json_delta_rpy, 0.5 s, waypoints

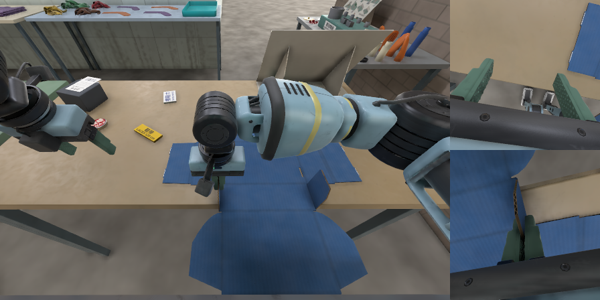R 431 15 871, 0 0 -100, -1 100 0, 3. L 463 300 972, 26 0 -96, 1 -100 1, 80. Base. Head 0 49. Camera 209 0 1258, 66 0 -75, 0 -100 0

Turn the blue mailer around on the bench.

{"right": {"position": {"x": 19.6, "y": 2.8, "z": 0.0}, "rotation": {"roll": 0.1, "pitch": -0.1, "yaw": -5.0}, "grip": 0.00}, "left": {"position": {"x": -0.1, "y": 0.2, "z": -0.3}}, "base": {"forward": -0.1, "left": 0.1, "turn_left": 0.0}, "head": {"pan": 0.0, "tilt": -0.1}}
